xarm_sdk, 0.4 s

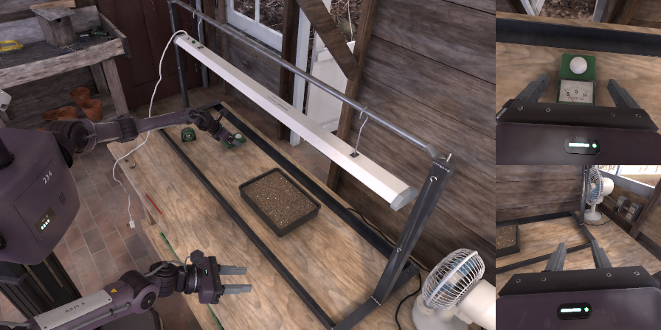R 677 -55 256, 88 34 -33, 40 -91 13, 45. L 456 807 30, 47 47 -74, 71 -71 0, 108. Camera 776 -522 1085, -14 73 -67, 98 17 -1
right.set_servo_cartesian([676.7, -54.6, 255.6, 157.7, -69.4, 44.5])
right.set_gripper_position(345)
left.set_servo_cartesian([456.3, 807.0, 29.7, -180.0, -42.1, 45.1])
left.set_gripper_position(834)

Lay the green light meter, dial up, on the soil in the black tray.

right.set_servo_cartesian([676.2, -55.1, 256.0, 157.7, -69.4, 44.6])
left.set_servo_cartesian([459.5, 811.0, 20.8, -180.0, -42.2, 45.0])
